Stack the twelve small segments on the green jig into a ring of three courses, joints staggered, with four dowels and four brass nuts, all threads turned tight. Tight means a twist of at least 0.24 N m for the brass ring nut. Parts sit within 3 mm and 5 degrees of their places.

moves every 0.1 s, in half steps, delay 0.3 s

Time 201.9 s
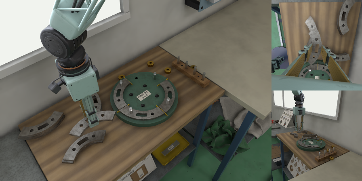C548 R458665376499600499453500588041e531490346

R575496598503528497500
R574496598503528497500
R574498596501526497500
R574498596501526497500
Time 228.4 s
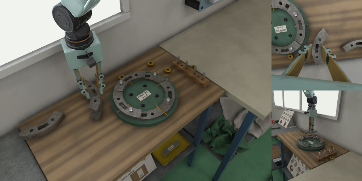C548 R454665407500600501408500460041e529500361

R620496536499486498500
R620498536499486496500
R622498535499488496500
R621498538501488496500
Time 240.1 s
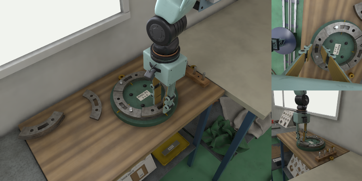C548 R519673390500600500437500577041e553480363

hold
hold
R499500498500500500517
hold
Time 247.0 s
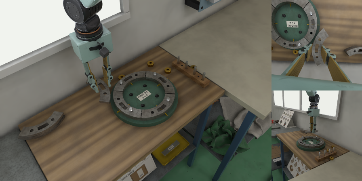C548 R464665414499600500422499438041e536497367

R600496559501444497500
R592496555501448497500
R579498545501458496500
R561500535501466496500
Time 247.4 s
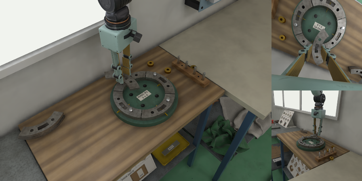C548 R487665427498600500456499410041e549492376

R541504525501476496500
R524508516501486497500
R511508507
R505506503502498499500
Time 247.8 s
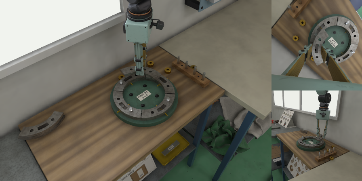C548 R503665436499600499485499401041e556491382

hold
hold
hold
R498504501
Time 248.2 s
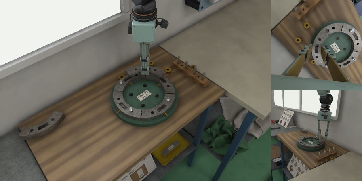C548 R505667438500600500489500401041e556491383

R498512501
R500520500
R502522499
R500516500
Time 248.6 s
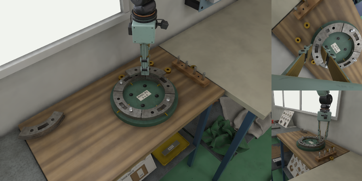C548 R505669438500600500489500401041e555492383

R500508500
hold
hold
hold
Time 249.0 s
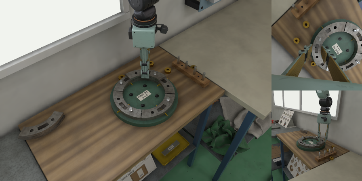C548 R505673438500600500489500401041e554495385

R500502500500500500517
hold
hold
hold
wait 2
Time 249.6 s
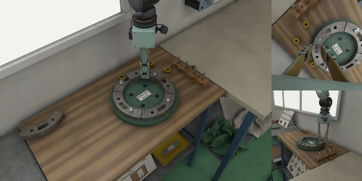C548 R505673438500600500489500401050e554495385

R500498500
R499486498
R497474497500498500500
R482464489500496500500
R462464478500492500500
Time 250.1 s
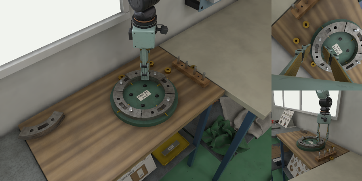C548 R505673438500600500489500401058e554494385

R435478459500488500500
R414492445500484500500
R401502438499480498500
R398502435500478500500
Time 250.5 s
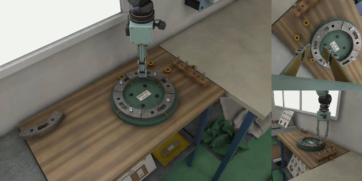C548 R499665434500600500494500400058e552491379

R396502434499478503500
R395500432499480503500
R393500433499480503500
R393502433499478503500
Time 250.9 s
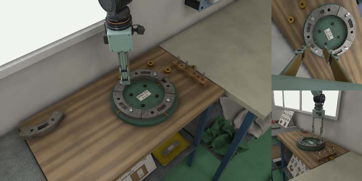C548 R478665421501600501509500400058e539495369

R396500434499478503500
R396500434499478504500
R394500435499480504500
R394500435499480504500
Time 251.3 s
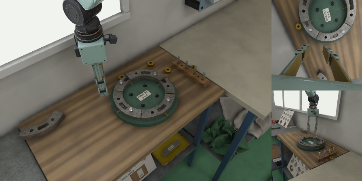C548 R455665406502600500524500403058e527502360

R394502435499478504500
R396502434499478504500
R394502435499480504500
R399506437499480503500
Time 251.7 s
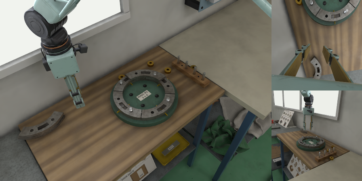C548 R432665392502600501539500408058e515511350

R416516446499482504500
R435528459497488505500
R462534478497492505500
R481534493
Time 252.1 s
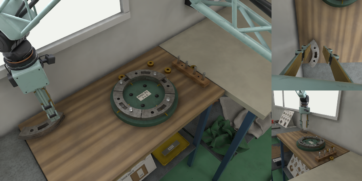C548 R410666378502600501553499415058e503523342

R496524499
R499514503
hold
hold
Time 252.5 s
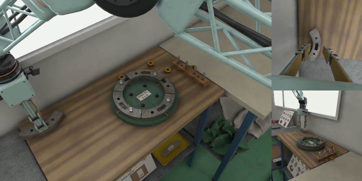C548 R403672373502600500558499418058e499530341

hold
R503508501
R505516503
R505520503
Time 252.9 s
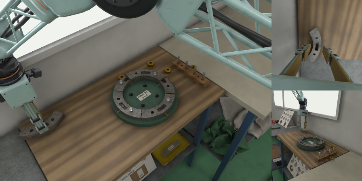C548 R403674373500600500557500418058e500529341

R503518501
R500514500
R500508500
R500502500
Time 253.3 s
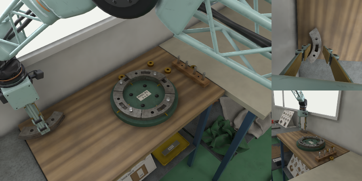C548 R404677374500600499557500418058e499531342

hold
hold
R500500500500502500460
R500500500500502500460
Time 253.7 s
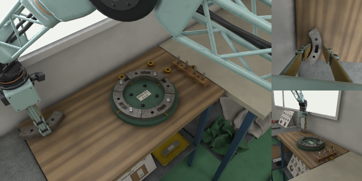C548 R404678374500600500557500418058e499531342

R500500500500500500460
hold
R500500500500500500460
R500500500500500500490
R500500500502500499490
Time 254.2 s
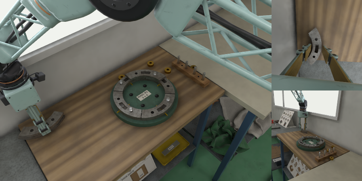C548 R404678374500600500557500418041e499531342

R500500500502500499490
R499500498500500500500
hold
hold
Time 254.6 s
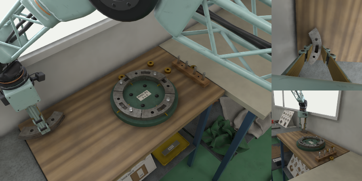C548 R404678374500600500557500418041e499531342

hold
hold
R498486501
R501470502
R509444501500502500500
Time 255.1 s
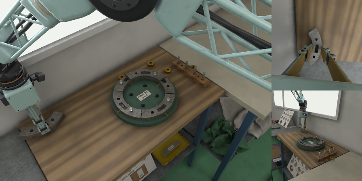C548 R404678373500600499557499418041e499532342

R524428503500504500500
R554440506500510500500
R584466507500518500500
R608488510499524498500
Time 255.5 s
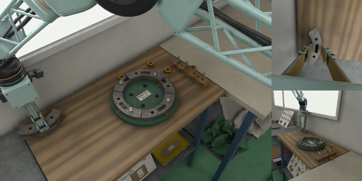C548 R405671374500600500556500417041e503524341

R623492512499526496500
R628496515498526494500
R630496514498526494500
R630496514498526494500
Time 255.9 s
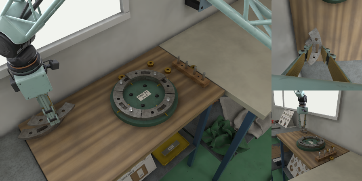C548 R424665376498600501543502410041e515505342

R629496512498526492500
R628498515498526492500
R628498515498526492500
R628496515498526494500
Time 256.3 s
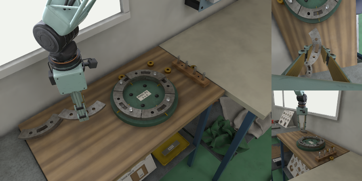C548 R452665378497600500525501403041e529491346

R624496514501526496500
R610498510500524494500
R590500508498520494500
R563504508498514494500
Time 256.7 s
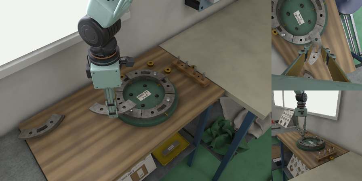C548 R480665382497600500505500400041e542481350

R542508506500508494500
R520510502
R507510502
R500502500499500498500
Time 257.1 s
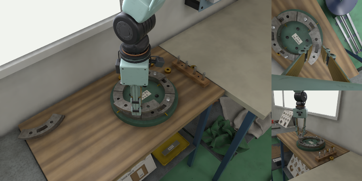C548 R498665383498600499491499400041e549478353

R500498500
hold
hold
R499504503
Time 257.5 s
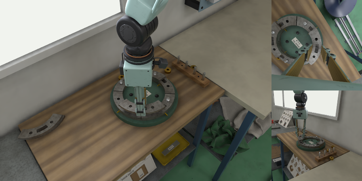C548 R500667383500600499490499400041e547479353

R499512503500502500500
R499520503
R500522500
R500518500
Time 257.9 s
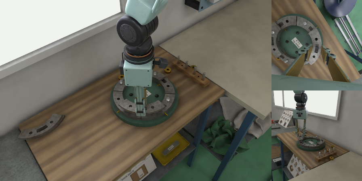C548 R499668384500600499490499400041e547480354

R500510500
R500502500
hold
hold
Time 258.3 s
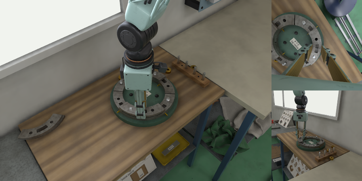C548 R499673384500600499489499401041e544483356

R500502500498500501517
hold
R500502500
hold
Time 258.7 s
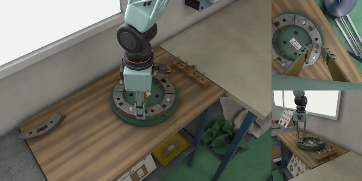C548 R499673384501600499490499401041e544483356

hold
hold
R500494500
R500482500
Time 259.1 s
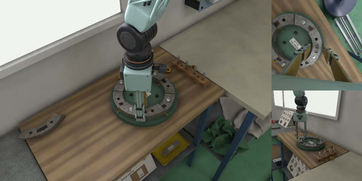C548 R499673384500600499489499401058e544483356

R491470499500498500500
R474462498500494500500
R448468493500488500500
R420484491500484500500
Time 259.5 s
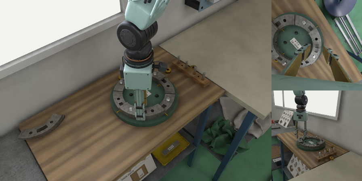C548 R499669384500600499490499401058e546481354

R398498490502480499500
R386502489502476499500
R381500487501474502500
R381502487499474503500
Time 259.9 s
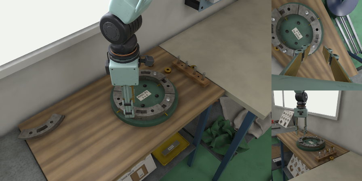C548 R483665382501600499501499400058e541483350

R381502487499474504500
R378502485501474504500
R379502487501476504500
R379504487500476506500
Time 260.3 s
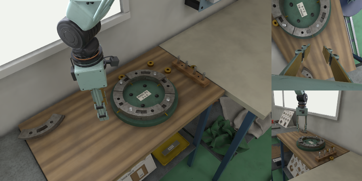C548 R457665379502600499521499402058e528493346

R381504489500476506500
R381502487500474506500
R383504486502476506500
R390508488502478506500
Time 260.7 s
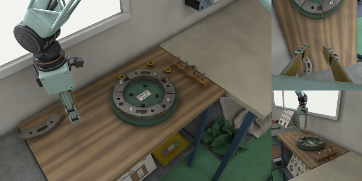C548 R432665377503600499539498408058e515506343

R409522491500480506500
R436542495500486506500
R463550497
R485544498502498506500
